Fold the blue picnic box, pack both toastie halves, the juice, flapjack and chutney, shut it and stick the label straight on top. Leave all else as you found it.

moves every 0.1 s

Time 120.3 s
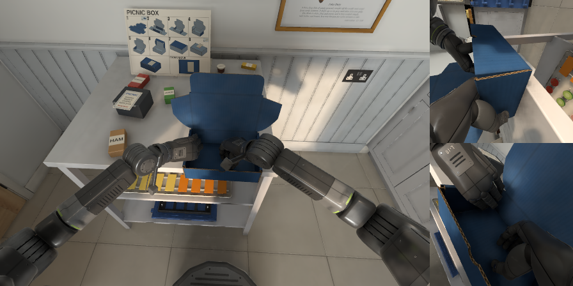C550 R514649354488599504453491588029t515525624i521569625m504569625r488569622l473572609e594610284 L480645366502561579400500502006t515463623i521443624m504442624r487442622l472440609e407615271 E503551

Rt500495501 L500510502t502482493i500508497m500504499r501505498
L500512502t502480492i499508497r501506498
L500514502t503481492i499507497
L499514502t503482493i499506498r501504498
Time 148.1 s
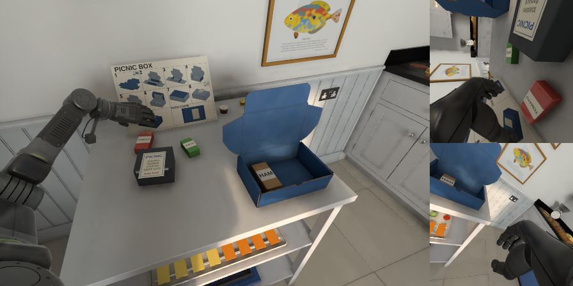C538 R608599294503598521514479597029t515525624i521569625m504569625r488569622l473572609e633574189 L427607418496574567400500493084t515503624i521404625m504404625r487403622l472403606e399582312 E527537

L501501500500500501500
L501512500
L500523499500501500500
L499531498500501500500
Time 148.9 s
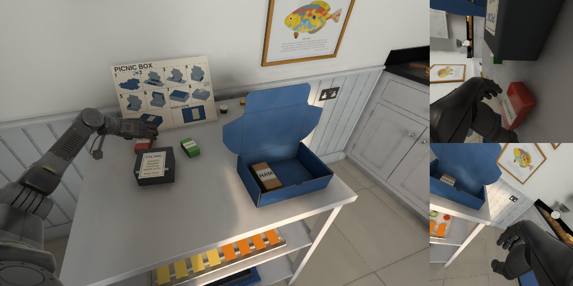C538 R608599294503598521514479597029t515525624i521569625m504569625r488569622l473572609e633574189 L427624417496574567400500494084t515503624i521404625m504404625r487403622l472403606e402589310 E527537

L501517500
L500508500
hold
hold
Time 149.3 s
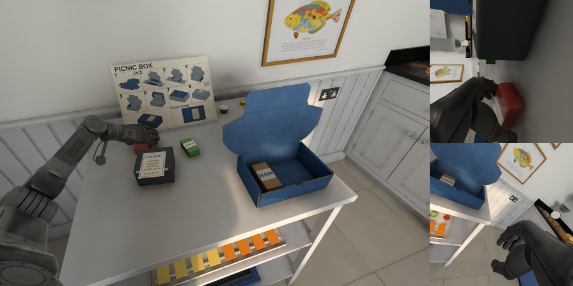C538 R608599294503598521514479597029t515525624i521569625m504569625r488569622l473572609e633574189 L427629417496574567400500494084t515503624i521404625m504404625r487403622l472403606e403591310 E527537

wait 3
L502499500
hold
L502498500
hold
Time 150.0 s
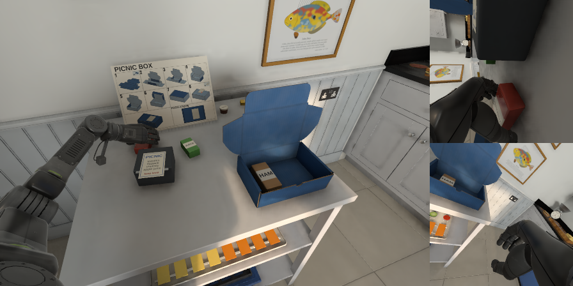C538 R608599294503598521514479597029t515525624i521569625m504569625r488569622l473572609e633574189 L427629417496574567400500494084t515503624i521404625m504404625r487403622l472403606e403591310 E527537

hold
hold
Lt500495500i500505500m500505500r500505500l500514503
hold
Lt500496500i500505500m500505500r500505500l500511502
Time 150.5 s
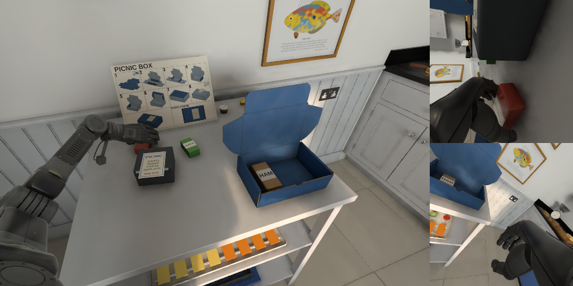C538 R608599294503598521514479597029t515525624i521569625m504569625r488569622l473572609e633574189 L427629417496574567400500494078t515500625i521407625m504407625r487406622l472411608e403591310 E527537

Lt500496500i500505500m500505500r500505500l500507501
Lt500496500i500505500m500505500r500505500l500506500
Lt500496500i500505500m500505500r500505500l500505500
Lt500496500i500505500m500505500r500505500l500505500
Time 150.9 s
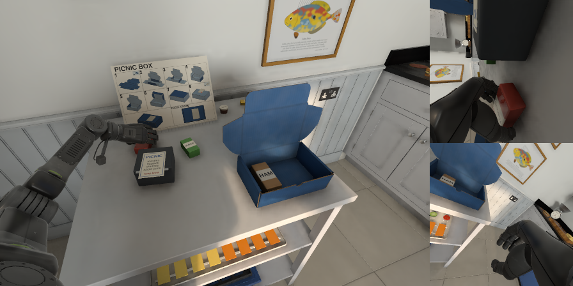C538 R608599294503598521514479597029t515525624i521569625m504569625r488569622l473572609e633574189 L427629417496574567400500494066t515495624i521414625m504414625r487413622l472422609e403591310 E527537

Lt500496500i500505500m500505500r500505500l500505500
Lt500496500i500505500m500505500r500505500l500505500
Lt500496500i500505500m500505500r500505500l500505500
Lt500495500i500505500m500505500r500505500l500505500
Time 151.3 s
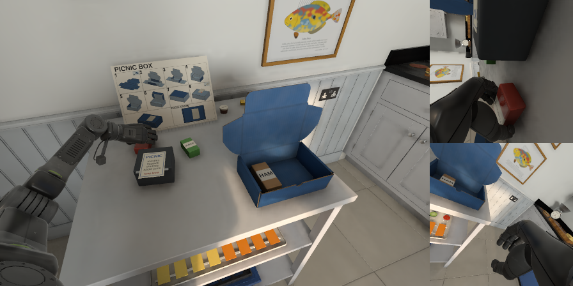C538 R608599294503598521514479597029t515525624i521569625m504569625r488569622l473572609e633574189 L427629417496574567400500494057t515491624i521419625m504419625r487419622l472428609e403591310 E527537

Lt500495500i500505500m500505500r500505500l500505500
Lt500497500i500501500m500501500r500505500l500494500
Lt501490499i500504499m500501499
Lt501483498i500507499m500503499
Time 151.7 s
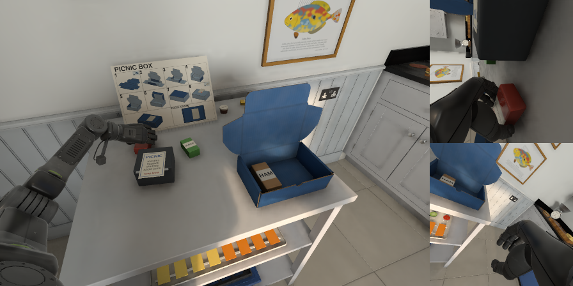C538 R608599294503598521514479597029t515525624i521569625m504569625r488569622l473572609e633574189 L427629417496574567400500494053t515489624i521421625m504421625r487425622l472426609e403591310 E527537

Lt501482498i500508499m500504499
Lt501481498i500511499m500507499r500502500
Lr500504500l500502500
hold
Lr501502500
Lr501503499
L500498499
L499490499500501500500
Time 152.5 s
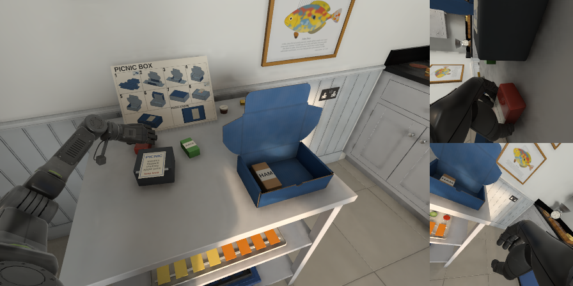C538 R608599294503598521514479597029t515525624i521569625m504569625r488569622l473572609e633574189 L427629417496574567400500494051t516487625i521422625m504422625r487427622l472426609e403591310 E527537

L499478499
L499461499t499481497r500502500
L501450499
L502445498
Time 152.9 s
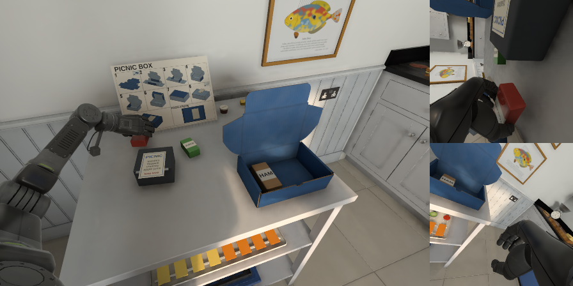C538 R608599294503598521514479597029t515525624i521569625m504569625r488569622l473572609e633574189 L427616417496574567400500495051t516487625i521422625m504422625r487427622l472426609e401586311 E527537

L506449495e489477500
L520467482500498500500e482483489
L537484469500497500500e477488479
L549498459500497500500e476488475
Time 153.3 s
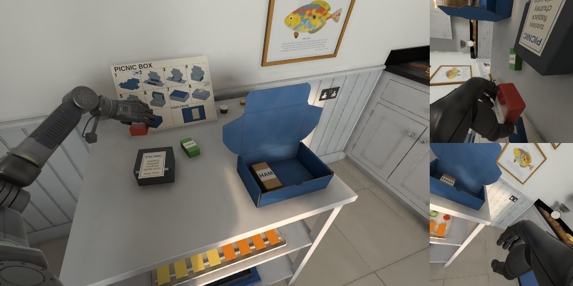C538 R608599294503598521514479597029t515525624i521569625m504569625r488569622l473572609e633574189 L434603411494574567400499492051t515487624i521422625m504422625r487427622l472426609e394579307 E527537

L552499457500497499500e480485480
L552499457500498499500
L551499457500498499500
L551499458500497499500
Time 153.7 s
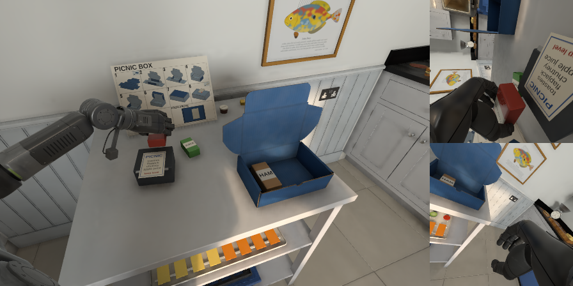C538 R608598294503598521514479597029t515525624i521569625m504569625r488569622l473572609e633574189 L454602395492574567401499489051t515487624i521422625m504422625r487427622l472426609e388574301 E527537

L551499458500497499500
L551499458500497500500
L551499458499497500500e521535512
L551499458499497499500e529541515
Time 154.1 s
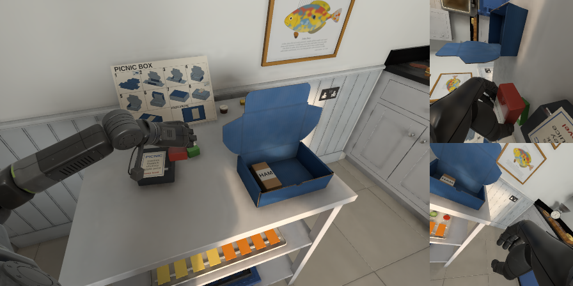C538 R608598294503598521514479597029t515525624i521569625m504569625r488569622l473572609e633574189 L474603378489574566401499484051t515487624i521422625m504422625r487427622l472426609e392581304 E527537

L551499458500497499500
L550499459500497500500
L551499460500497500500
L551499466500497500500
